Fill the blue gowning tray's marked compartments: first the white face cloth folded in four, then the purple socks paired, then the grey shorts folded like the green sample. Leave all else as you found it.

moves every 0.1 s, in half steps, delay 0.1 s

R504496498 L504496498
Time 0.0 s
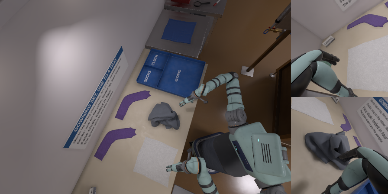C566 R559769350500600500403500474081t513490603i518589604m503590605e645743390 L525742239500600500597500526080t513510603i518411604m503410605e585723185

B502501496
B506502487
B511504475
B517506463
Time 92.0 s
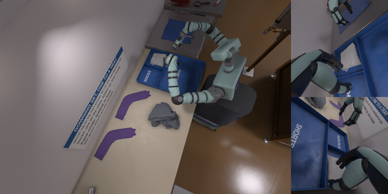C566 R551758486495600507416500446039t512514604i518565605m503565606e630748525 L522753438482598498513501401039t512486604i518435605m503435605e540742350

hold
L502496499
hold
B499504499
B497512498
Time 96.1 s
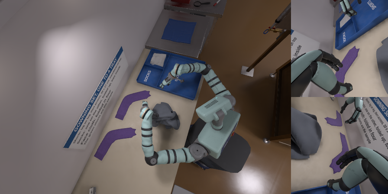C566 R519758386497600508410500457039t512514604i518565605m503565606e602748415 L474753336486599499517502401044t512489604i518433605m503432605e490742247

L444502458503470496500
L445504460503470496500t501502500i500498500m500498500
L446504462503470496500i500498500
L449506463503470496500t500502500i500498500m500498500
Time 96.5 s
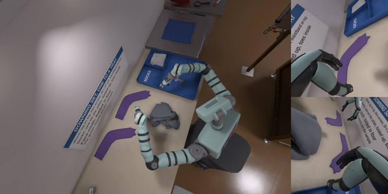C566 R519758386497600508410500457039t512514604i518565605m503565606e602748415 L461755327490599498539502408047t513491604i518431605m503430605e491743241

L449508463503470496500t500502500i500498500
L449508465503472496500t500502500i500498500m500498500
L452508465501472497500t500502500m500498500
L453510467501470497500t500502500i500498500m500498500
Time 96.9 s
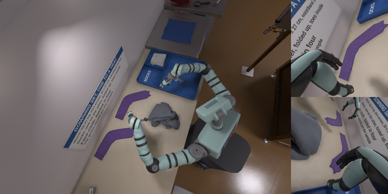C566 R519758386497600508410500457039t512514604i518565605m503565606e602748415 L449757319494600499558503419051t513493604i518428605m503428605e492743238

L454510469503470496500t500502500m500498500
L456510468503470496500t500502500i500498500m500498500
L457510470503470496500t500503500i500498500m500498500
L457512472501470497500i500498500m500498500
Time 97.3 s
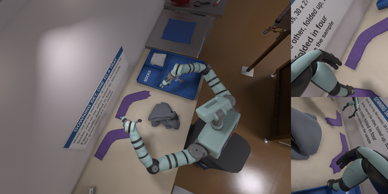C566 R519758386497600508410500457039t512514604i518565605m503565606e602748415 L438761312498600499576501435056t513495604i518426605m503426605e491744237

L460514473501470497500t500502500i500498500m500498500
L460514473502470499500t500502500i500498500m500498500
L457516472500470500500t500502500i500498500m500498500
L456520473500470500500t500503500i500498500m500498500
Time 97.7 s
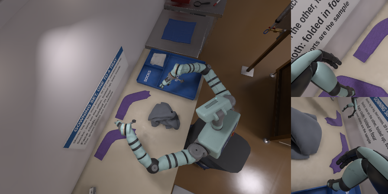C566 R519758386497600508410500457039t512514604i518565605m503565606e602747415 L428764306500600500589500454061t513497604i518424606m503424605e491745239

L456522473501470502500i500498500m500498500
L456526474499470503500t500502500i500498500m500498500
L460530477498470501500t500502500i500497500m500497500
L464532477498470501500t500503500
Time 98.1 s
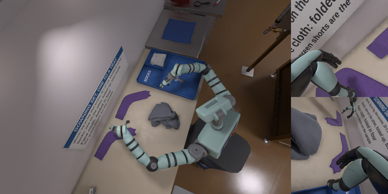C566 R519758386497600508410500457039t512514604i518565605m503565606e602747415 L418771300501600500597499475066t513500604i518421606m503421605e490748242

L469536482499470503500i500498500m500498500
L474540484501472502500t500503500i500498500m501498500
L484542490501472502500m501498500
L493544495499474503500m500498500
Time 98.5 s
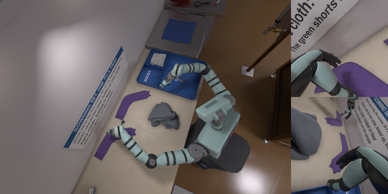C566 R519758386497600508410500457039t512514604i518565605m503565606e602747415 L410780296501600500600499498072t512503604i518418606m503419605e488751246

L499550498498486501500e495514513
L502552499500496500500
L504544498
L504534500
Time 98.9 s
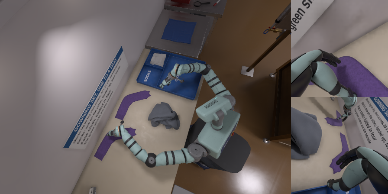C566 R519758386497600508410500457039t512514604i518565605m503565606e602747415 L409792296500600500600500507074t512504604i518418606m503417605e488754245

L504516500
hold
hold
hold
hold
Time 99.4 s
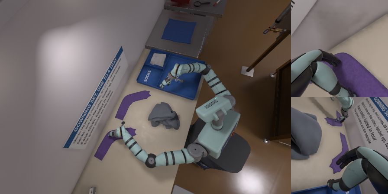C566 R519758386497600508410500457039t512514604i518565605m503565606e602747415 L409796296500600500600500507074t512504604i518418606m503417605e488755245

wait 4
L504498500
hold
L504498498
hold
L504498500
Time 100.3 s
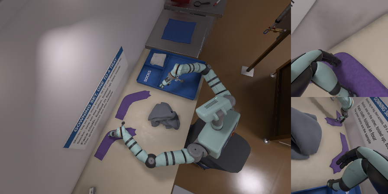C566 R519758386497600508410500457039t512514604i518565605m503565606e602748415 L409796296500600500600500507074t512504604i518418606m503417605e488755245

hold
hold
L503498501
hold
L504498498
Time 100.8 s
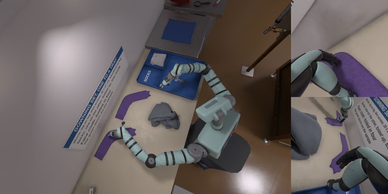C566 R519758386497600508410500457039t512514604i518565605m503565606e602748415 L409797296500600500600500507074t512504604i518418606m503417605e488756245

hold
hold
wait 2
L503498501
L503500501
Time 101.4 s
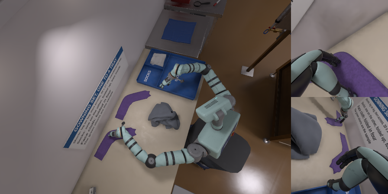C566 R519758386497600508410500457039t512514604i518565605m503565606e602747415 L409797296500600500600500507074t512504604i518418606m503417605e488756245

hold
L504498500
hold
L504498500
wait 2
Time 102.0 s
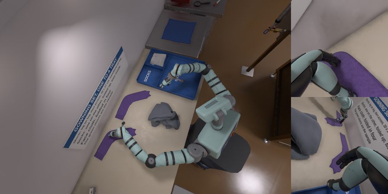C566 R519758386497600508410500457039t512514604i518565605m503565606e602747415 L409798296500600500600500507074t512504604i518418606m503417605e488756245

L502498499
hold
Lm501501500
L504498500i499500500
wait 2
L505498497
L513498494
L520498490
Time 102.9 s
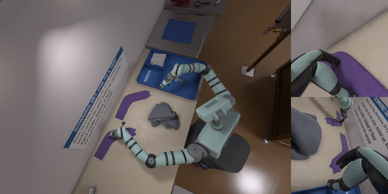C566 R519758386497600508410500457039t512514604i518565605m503565606e602748415 L410798295500600500600500507074t512504604i517417605m504417605e488756243

L525498488m499500500
L529498486500498500500
L532500482
L533500482
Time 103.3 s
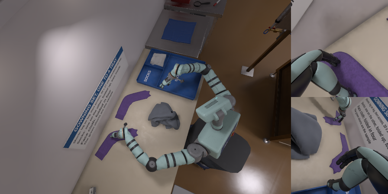C566 R519758386497600508410500457039t512514604i518565605m503565606e602748415 L415798293499600500600501508074t512504604i517417605m503417605e490754237

L533500482501498497500i501500500m500501501
L533500482
L533500482499498498500m500502501
L533500482
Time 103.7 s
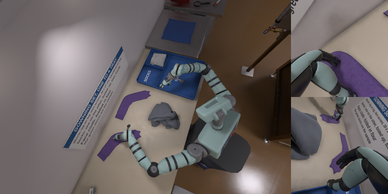C566 R519758386497600508410500457039t512514604i518565605m503565606e602748415 L422798289499600500600501509075t513504604i518417605m504416605e493752230

L535500481
L533502482m500503500
L530500483501498497500i499500499
L524500486
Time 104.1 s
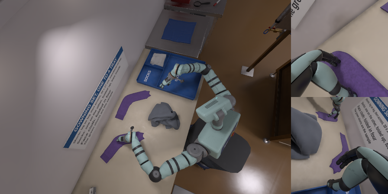C566 R519758386497600508410500457039t512514604i518565605m503565606e602748415 L429798285499600500600501509074t513504604i518417605m504417605e496750224

L520500490499498498500
L514500493t501499500i500500501
Li500500501m499502501
hold
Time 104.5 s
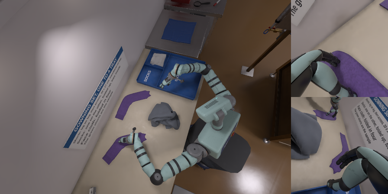C566 R519758386497600508410500457039t512514604i518565605m503565606e602748415 L432798283499600500599501511073t513504604i518417605m504418605e497749222

hold
Lt500500501
hold
L504502500501504497500t499500500m500501500
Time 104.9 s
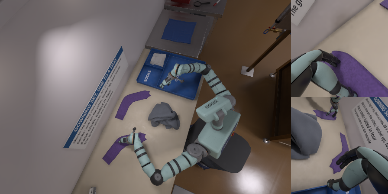C566 R519758386497600508410500457039t512514604i518565605m503565606e602748415 L432798283499600500599501511073t513504605i518417605m503418606e497749222

L506502499501508497500
L508502498500508500500t500493501i500505501m500503500
L509500500500510500500t500486501i500510501m501506500
L507500501501512497500t500485501i500511501m501507500
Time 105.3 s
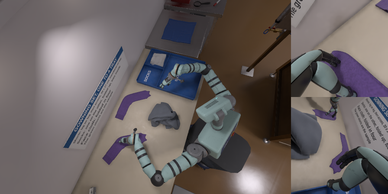C566 R519758386497600508410500457039t512514604i518565605m503565606e602748415 L434798283499600500600501504066t513499606i517421606m503419605e498749220

L506502499501514497500t500491500i500506500m500504500
L508502498500514500500t500497500i500502500m500502500
L509502500500514500500t500501499m500502500
L508500498500514500500t499503499i500500499
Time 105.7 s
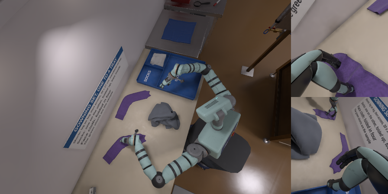C566 R519758386497600508410500457039t512514604i518565605m503565606e602748415 L435798283500600500600500494053t514491606i517426606m503424605e499748218

L508500498500512500500t499504499
L509500500502512499500i500501499m500502500
L507500501502510499500t500501500i500502500m500503500
L506500499500508500500
